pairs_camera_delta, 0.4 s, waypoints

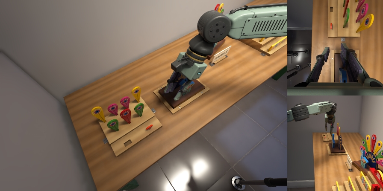R 117 -13 534, -29 71 64, -54 -67 50, 34. Base. Camera 602, -9 -55 -83

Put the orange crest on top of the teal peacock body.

position x=-76 y=+114 z=+33 rotation rx=+0.6 ry=+0.7 rz=-0.6 | base forward=+0 left=+0 turn_left=+0.0
